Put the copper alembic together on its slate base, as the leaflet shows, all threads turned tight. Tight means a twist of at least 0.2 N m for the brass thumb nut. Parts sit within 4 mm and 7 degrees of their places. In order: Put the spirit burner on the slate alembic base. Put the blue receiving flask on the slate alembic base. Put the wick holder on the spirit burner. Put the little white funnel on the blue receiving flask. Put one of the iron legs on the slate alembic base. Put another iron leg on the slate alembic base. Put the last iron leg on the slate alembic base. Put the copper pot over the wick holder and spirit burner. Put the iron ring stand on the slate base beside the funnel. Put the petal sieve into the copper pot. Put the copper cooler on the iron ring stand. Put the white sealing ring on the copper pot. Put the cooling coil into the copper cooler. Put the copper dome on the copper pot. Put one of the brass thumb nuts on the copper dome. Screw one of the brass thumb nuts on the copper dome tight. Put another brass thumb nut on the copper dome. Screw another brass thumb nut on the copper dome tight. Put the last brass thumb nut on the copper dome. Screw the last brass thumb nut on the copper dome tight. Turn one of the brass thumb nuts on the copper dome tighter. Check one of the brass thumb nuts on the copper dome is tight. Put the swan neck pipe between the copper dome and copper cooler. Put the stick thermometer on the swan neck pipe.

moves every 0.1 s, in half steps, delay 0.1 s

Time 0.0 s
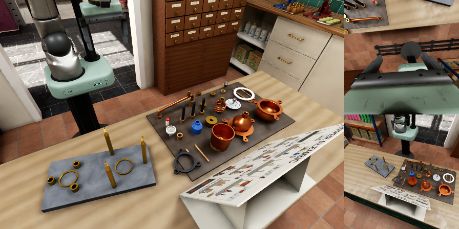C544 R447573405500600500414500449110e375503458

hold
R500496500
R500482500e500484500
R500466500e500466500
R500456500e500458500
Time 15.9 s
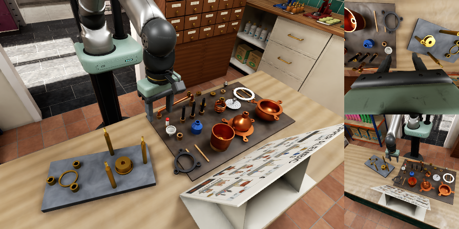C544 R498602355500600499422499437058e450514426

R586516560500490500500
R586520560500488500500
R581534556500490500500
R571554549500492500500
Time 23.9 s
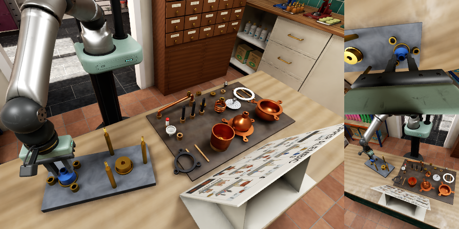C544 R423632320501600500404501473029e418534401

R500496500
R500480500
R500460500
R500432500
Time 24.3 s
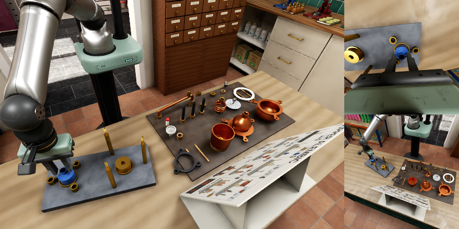C544 R423628320501600500404501473029e417532402

R503412503
R514404514500498500500
R526408526500496500500
R546426542502492501500
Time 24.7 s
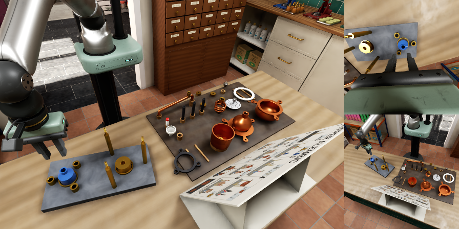C544 R426607323501600500404501472029e418521409

R562450557502490501500
R574474564500490500500
R576492569500488500500
R576502569502488501500
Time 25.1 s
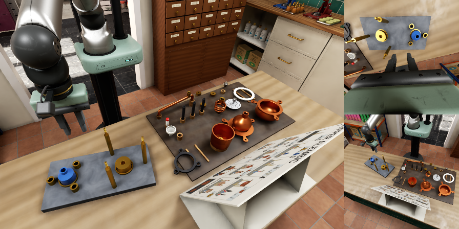C544 R442600336500600500407500464029e424509419

R578506569502488501500
R578508569500488500500
R578506569500488500500
R578506569500488500500
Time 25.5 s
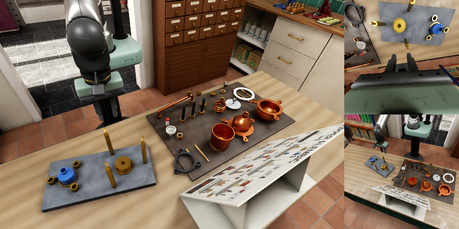C544 R459602352500600500410500455029e431503428

R578506569501488498500
R578506569501488498500
R576506569500488500500
R578506569500488500500
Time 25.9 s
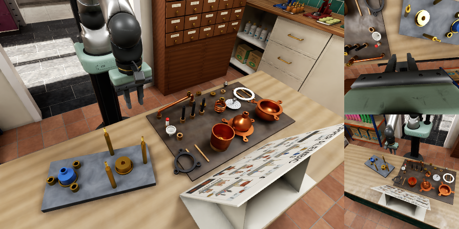C544 R477603368501600500415500447029e437499436

R578506569500490500500
R576508569502488501500
R578508569500488500500
R578508569500488500500
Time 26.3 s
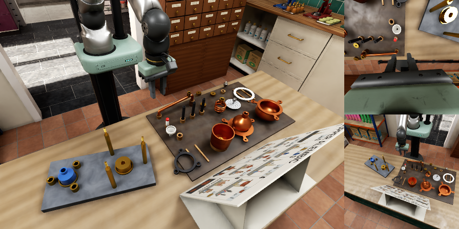C544 R494605383500600500420500440029e443499441

R578506569500488500500
R577506567500488500500
R578506569500488500500
R579506572500488500500
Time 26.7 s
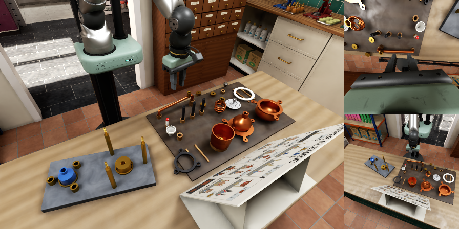C544 R511606399500600500426500433029e451500446

R578506569501488498500
R576508569501488498500
R576506569500488500500
R580506570500488500500
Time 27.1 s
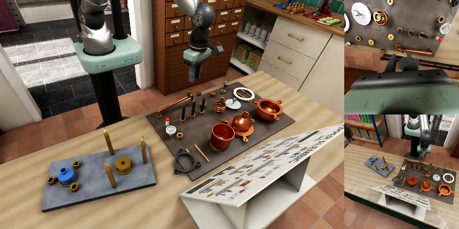C544 R527608413500600500432500427029e457502450

R578506569500490500500
R576508569500490500500
R578508569500488500500
R578506569500486500500
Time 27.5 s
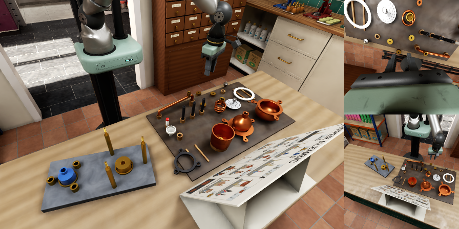C544 R546609430500600500440500420029e470509456

R578508569501488498500
R576512569501490498500
R575520566500488500500
R569542559500488500500
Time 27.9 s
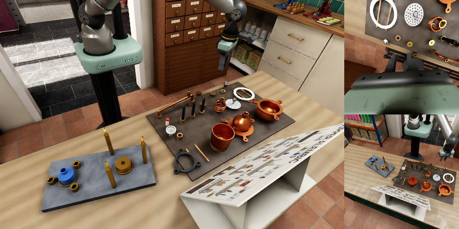C544 R564612446500600500447500415029e481520462

R557562551501492498500
R540578535499494497500
R522582520
R510566506
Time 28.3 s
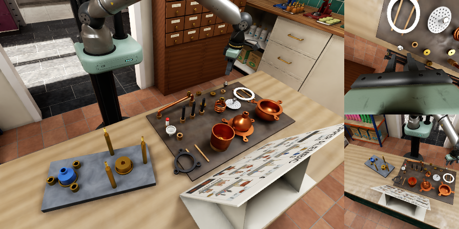C544 R573628454500600500451500413029e491533465

R502542501
R500520500500500500500
hold
hold
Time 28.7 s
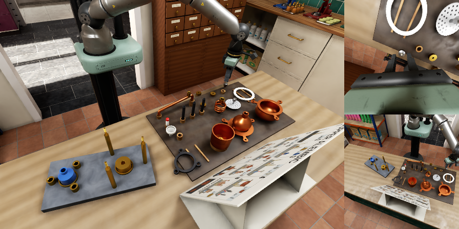C544 R573634454500600500451500413029e492537465

hold
R500498500500500500504
R500500500
hold
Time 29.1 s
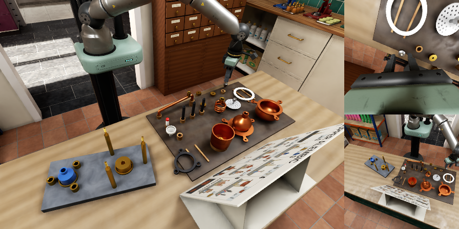C544 R573634454500600500451500413033e492537465

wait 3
R497518501
R495534502
R497538501
R498532499
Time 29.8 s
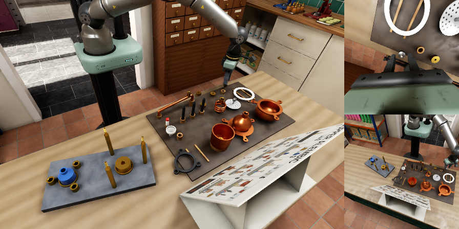C544 R573640454500600500451500413033e493539465

R500518500
hold
R500500500
hold
R500500500502500501467
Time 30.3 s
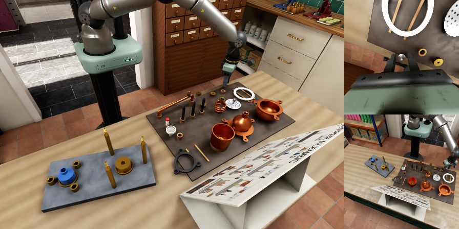C544 R573642454500600500451500413033e494540465

hold
hold
R500500500
R500498500
R498480499
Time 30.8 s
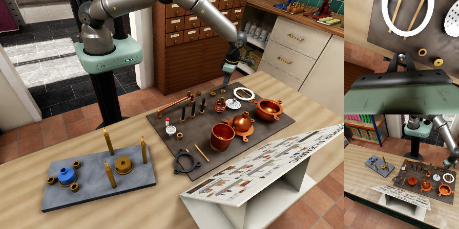C544 R573642454500600500451500413021e494541464

R497458497
R489434485500502500500
R475424471500506500500
R455434450500510500500
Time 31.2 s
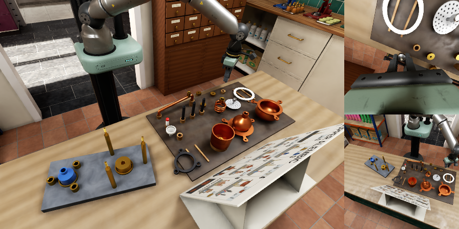C544 R570629451500600500450500414021e489531463

R440454433500512500500
R433470424500514500500
R432480422499514502500
R432486422501514503500
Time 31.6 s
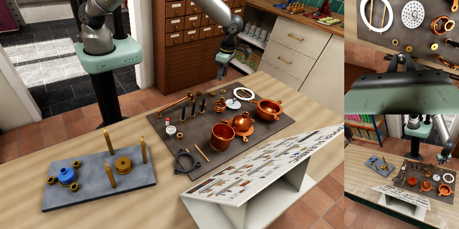C544 R556621435500600500441500419021e479519456

R430486421502514501500
R430484421500514500500
R430484421500514500500
R430484421500514500500
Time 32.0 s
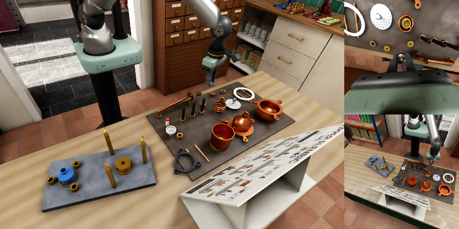C544 R540618417500600501433501426021e469512449

R430484421499516502500
R430484421499516502500
R430486421500514500500
R431484419500514500500
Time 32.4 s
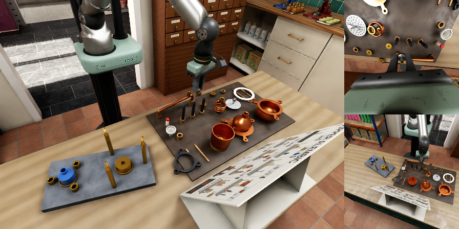C544 R526615401500600500425500434021e463509445

R432484422500514500500
R432484422500514500500
R428484420499514502500
R430484421499516502500
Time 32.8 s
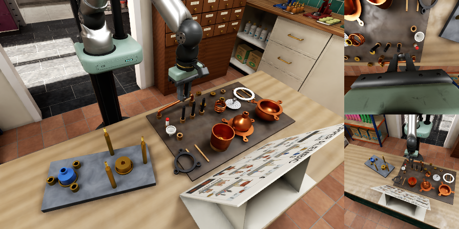C544 R508611381500600500418500443021e453507437

R432486422500516500500
R430486421500514500500
R430484421500514500500
R430484421500514500500
